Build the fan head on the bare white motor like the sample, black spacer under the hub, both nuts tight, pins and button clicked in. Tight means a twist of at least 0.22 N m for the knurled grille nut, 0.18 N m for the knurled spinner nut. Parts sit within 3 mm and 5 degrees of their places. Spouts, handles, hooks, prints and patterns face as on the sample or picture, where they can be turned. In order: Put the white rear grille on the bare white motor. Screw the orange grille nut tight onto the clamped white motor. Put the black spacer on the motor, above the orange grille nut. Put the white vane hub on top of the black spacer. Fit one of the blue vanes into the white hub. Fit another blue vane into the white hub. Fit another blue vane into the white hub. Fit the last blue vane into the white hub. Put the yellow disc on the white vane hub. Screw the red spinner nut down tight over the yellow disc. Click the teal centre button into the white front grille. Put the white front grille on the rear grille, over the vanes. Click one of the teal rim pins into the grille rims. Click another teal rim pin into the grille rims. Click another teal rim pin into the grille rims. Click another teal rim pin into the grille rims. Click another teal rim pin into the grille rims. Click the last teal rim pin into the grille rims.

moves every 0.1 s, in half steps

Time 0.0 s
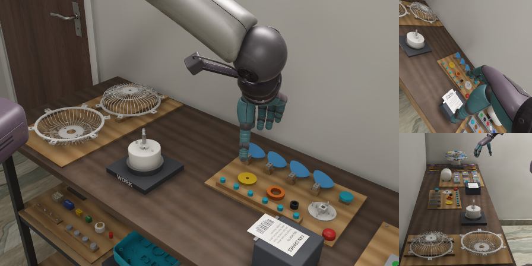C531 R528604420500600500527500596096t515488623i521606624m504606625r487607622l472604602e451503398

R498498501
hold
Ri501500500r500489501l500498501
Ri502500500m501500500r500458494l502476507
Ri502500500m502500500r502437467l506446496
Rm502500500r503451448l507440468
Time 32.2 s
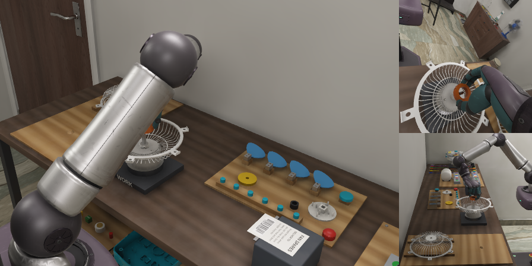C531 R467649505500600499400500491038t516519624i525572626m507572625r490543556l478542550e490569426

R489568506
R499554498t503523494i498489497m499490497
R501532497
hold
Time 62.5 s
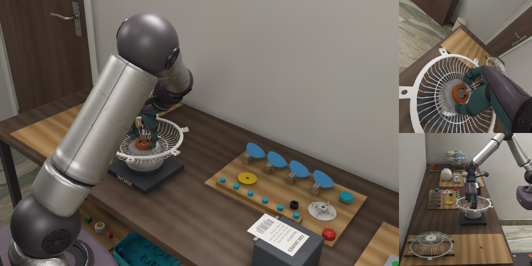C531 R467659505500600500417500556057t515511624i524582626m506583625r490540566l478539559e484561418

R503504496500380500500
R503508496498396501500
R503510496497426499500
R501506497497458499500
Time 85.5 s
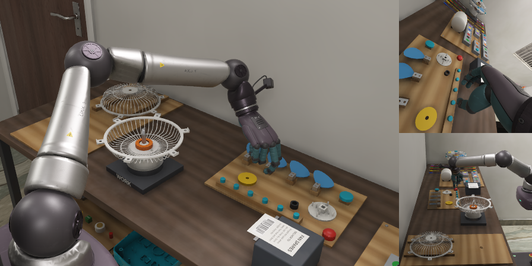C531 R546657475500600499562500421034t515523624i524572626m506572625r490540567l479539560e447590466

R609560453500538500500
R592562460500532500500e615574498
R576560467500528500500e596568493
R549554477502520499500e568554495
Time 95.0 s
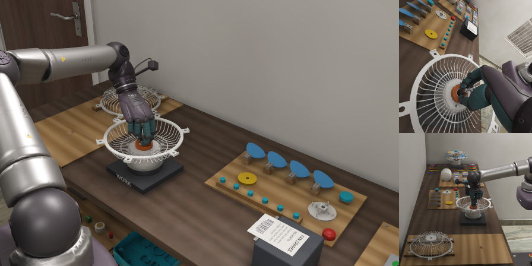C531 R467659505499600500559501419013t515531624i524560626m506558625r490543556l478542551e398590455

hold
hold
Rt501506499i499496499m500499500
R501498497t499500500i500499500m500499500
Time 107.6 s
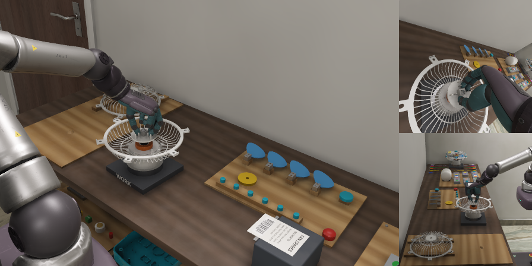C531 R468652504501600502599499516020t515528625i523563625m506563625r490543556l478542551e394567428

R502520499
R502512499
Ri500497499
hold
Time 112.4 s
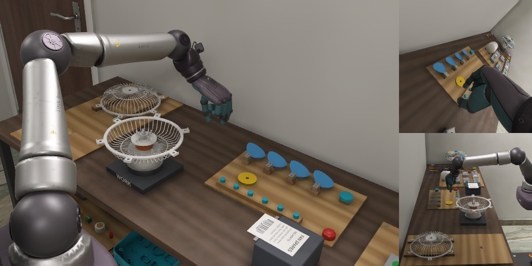C531 R520648513501600500593499464014t515526624i515566625m506544573r490540565l479539559e427583461

R614572512501536502500t500503499i500496499m500500499r500500499l500500499
R602578510503534501500t500500501i500501500m500500501r500500501l500500501
R579580507503528501500t500505499i500496499m500500499r500500499l500500499
R559576504502522499500t500509498i501493498m500500497r500500497l501500497
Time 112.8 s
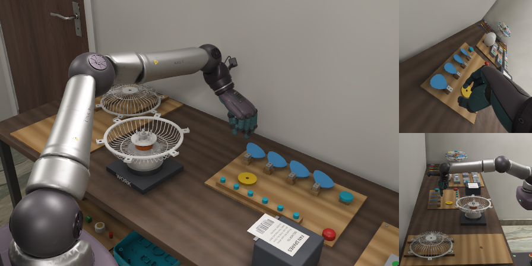C531 R537661515500600500584500445011t515528624i516564624m506544573r490540565l478539559e446598469

R535564501500516500500t500499501i500503501m500500501r500500501l501500500
R521550500500512500500i499506502
R508530498r500500502
Rl500500501
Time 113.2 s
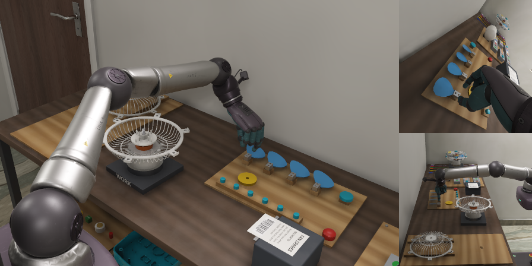C531 R542670516500600499579500439013t515528625i515567626m506543574r490540566l479539559e453606471

R501504497t500499500
hold
hold
hold
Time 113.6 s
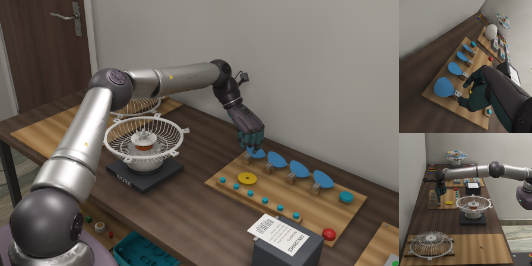C531 R542671516500600500579500439013t515527625i515567626m506544574r490540566l479539560e454606471

R499510498
R499522498
R499532498
R499532498
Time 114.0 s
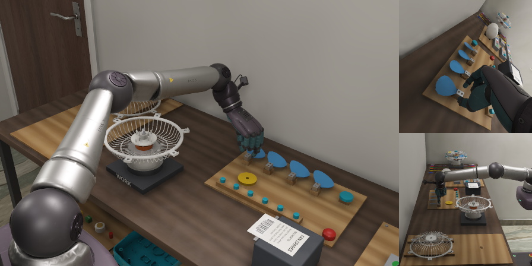C531 R542674516500600500579500439013t515527625i515567626m506544574r490540566l479539560e454608472

R499526498
R499520498
hold
R500506496
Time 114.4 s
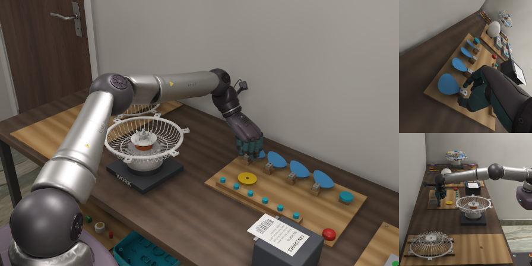C531 R542678516500600500579500439013t515527625i515567626m506544574r490540566l479539560e454610472

hold
hold
hold
Rt500506500i500494500
hold
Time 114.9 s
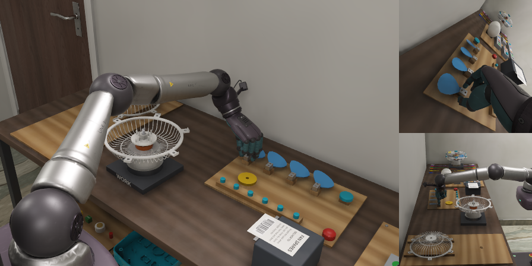C531 R542678516500600500579500439009t515530625i515564626m506544574r490540566l479539560e454610472

Rt500506500i501493500
Rt500505500i501494500
Rt500505500i501494500
Rt500503499i500496499
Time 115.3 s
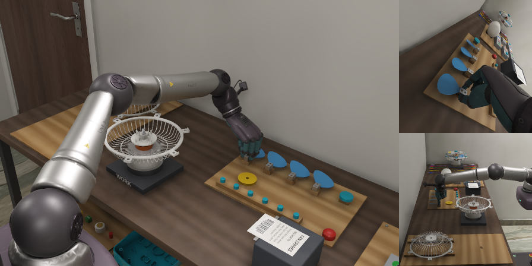C531 R542678516500600500579500439003t515533625i516559626m506544574r490540566l479539560e454610472

Rt500507497i501492497m500500498r500500499l500500499
Rt501512495i502488495m500500497r500500497l500500497
Rt501514495i502487495m500500497l501500497
Rm500500497r500500497l501501497
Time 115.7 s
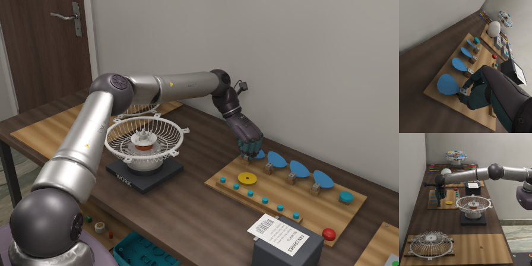C531 R542678516500600500579500439002t515534624i516558625m506544572r490540563l479539557e454610472

Rt501513496m500500497r500500497l501501497
Rm500500497r500500497
Rm500500497r500500497l500500498
hold
Rm500500497r500501497l500500498
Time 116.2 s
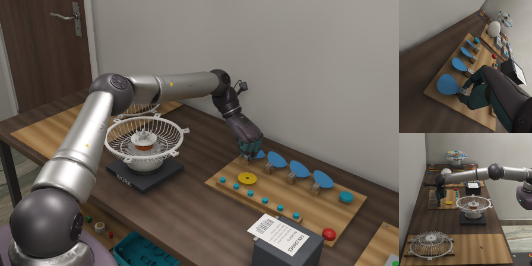C531 R542678516500600500579500439002t515534624i516558625m507544567r490540559l479540554e454610472

R499488498e499504503
R499472498m500500497l500501498
R496450497502496499500
R489428497502488499500m500501498r499501499l500501499
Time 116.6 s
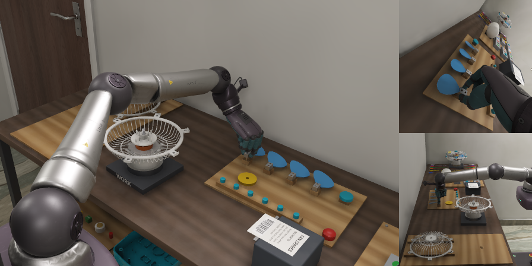C531 R542675516500600500579500439002t515534624i516558625m507544564r490541557l479541551e453608472

R470412496502476499500
R446402493500462500500
R420404492502450499500r500502499l500501500
R400410489502442499500
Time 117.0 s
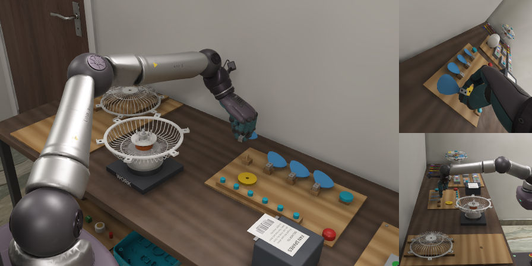C531 R535660516500600501589500455002t515534624i516558625m507545563r490542556l478541551e441594468

R386420488501436497500
R378430485501434497500
R373440485500430500500
R369448486500430500500
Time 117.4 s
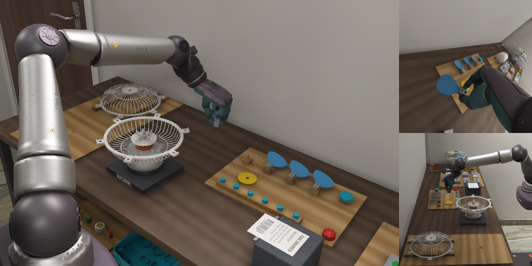C531 R515648514501600502600499491002t515534624i516558625m507545563r490543556l478542551e422575455

R366454485500428500500e434408381
R364462486502428499500e450414377
R363470487503428501500e469422373
R363478487503430501500
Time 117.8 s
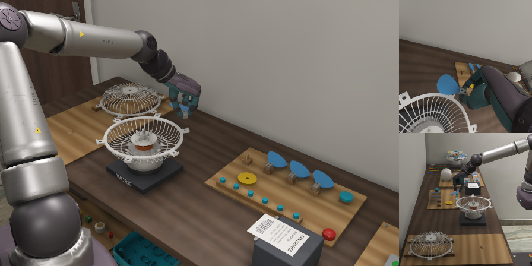C531 R495641512501600503596499527002t515534624i516558625m507545563r490543556l478542551e413560434

R364492486503434501500
R369508486501440502500
R386528488501448502500
R410546490501456502500
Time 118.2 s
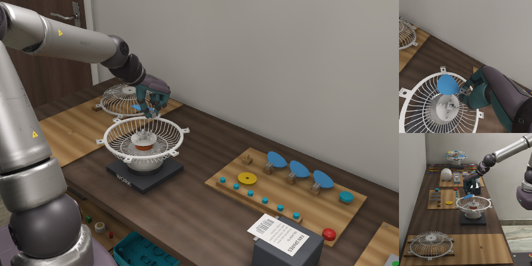C531 R471641509499600504577498564002t515534624i516558625m507545563r490543556l478542551e413552418

R442552493501468502500
R469550494501478502500
R488538495501488502500
hold
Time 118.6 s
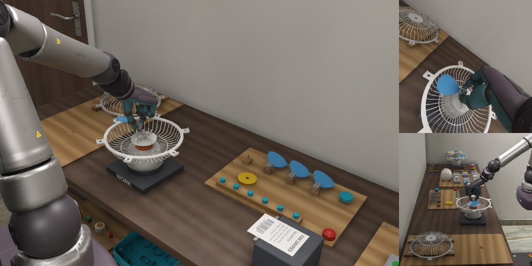C531 R463650509498600504566499575002t515534624i516558625m507545563r490543556l478542551e415551417

hold
hold
hold
R502502499
R503506501503500501500
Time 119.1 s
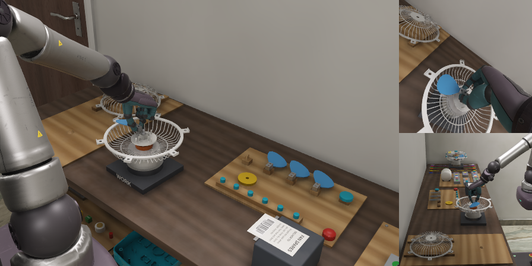C531 R463651509498600504566499575002t515534624i516558625m507545563r490543556l478542551e416551417

R502512499
R501516497
R501512497
hold
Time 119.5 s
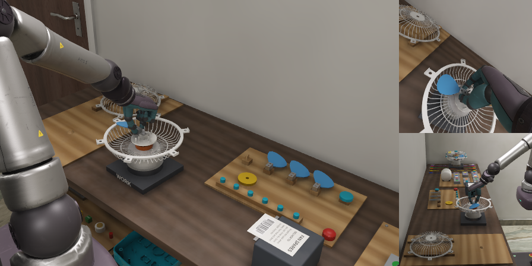C531 R463653509497600505566498575002t515534624i516558625m507545563r490543556l478542551e416552419

R501502497
hold
hold
hold
R501504497500496500500
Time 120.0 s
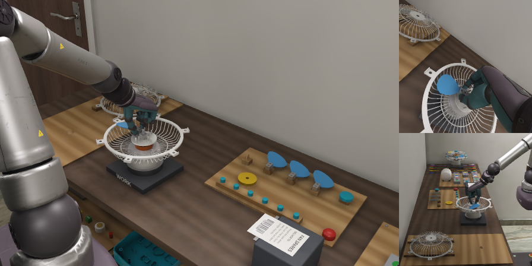C531 R463654509497600505566498575002t515534624i516558625m507545563r490543556l478542551e416552419

R501510497500492500500
R501510497
hold
hold
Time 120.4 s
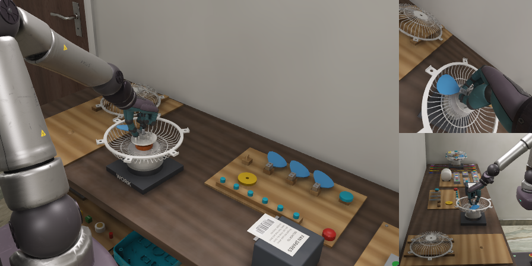C531 R463655509497600505563498578002t515534624i516558625m507545563r490543556l478542551e418551420

hold
Rt502513496i502487495
hold
Rt502510497i502489496
Rt501504499i501496499
Rt500499500i500501500
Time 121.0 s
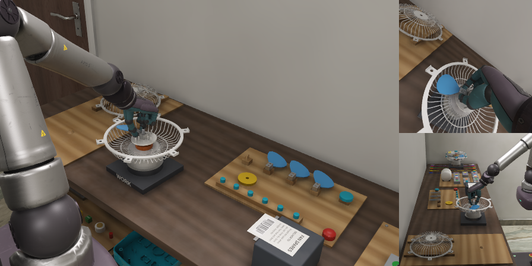C531 R463655509497600505563498578002t516534624i516558625m507545563r490543556l478542551e418551420

Rt499497500i499503500
Rt499495500i499505500
Rt500493500i499507500m500500503r500499502l500500502
Rt500493500i499508500m500499507r500498506l501498505
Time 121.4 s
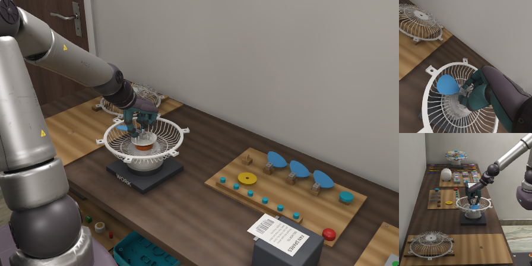C531 R463655509497600505563498578008t515531624i515562625m507545563r490543556l478542551e418551420

Rt500494500m500499504r500498504l501497504
Rt500495500m500498505r500497504l501498505
Rt500498501m499499506r500499506l500499505
Rt500506500i501495499m499500504r500500504l500500503
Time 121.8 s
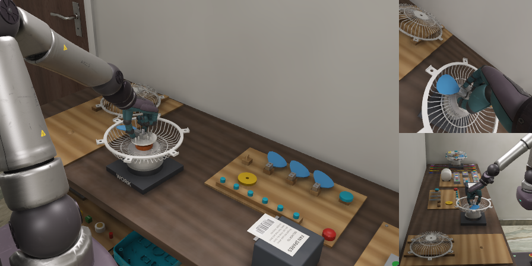C531 R463655509497600505563498578016t515524624i515568625m507543570r490540562l479539557e418551420

Rt501512498i502489498m500501499r500501500l500501499
Rt501514497i502486497m500500497r500500497l501501497
Rt500497501i499503501m500500502r500500502l501500501
Rm500500502r500500502l500500502
